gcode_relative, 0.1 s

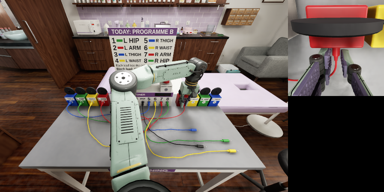R 733 -252 55, 2 0 -100, -2 -100 0, 16. Base. Head 0 39. Camera 242 0 512, 78 0 -63, 0 -100 0

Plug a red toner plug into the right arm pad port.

G91 G1 X0.0 Y0.0 Z0.0 A0.0 B0.0 C0.0 S27.0
M100 (base) -0.3 0.1 0.0
